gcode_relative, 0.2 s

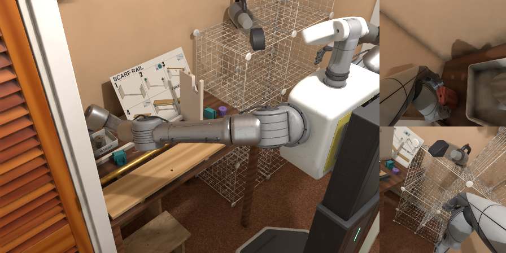R 356 -511 240, 0 0 -100, 100 0 0, 104, tips 9 -10 133, 25 112 135, 7 113 135, -11 113 131. L 773 597 38, -15 15 -98, -71 -71 0, 39, tips 14 -24 134, 25 -80 136, 7 -79 135, -12 -74 131. Base. Camera -406 933 1107, 61 -49 -63, -63 -77 -1

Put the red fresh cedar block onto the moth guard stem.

T2 G91 G1 X-1.5 Y-3.7 Z39.2 A0.0 B0.0 C-1.9 S24.2
T2 M100 (thumb) -0.8 5.4 3.0
T2 M100 (index) -0.2 -4.3 2.1
T2 M100 (middle) 0.0 -1.1 1.1
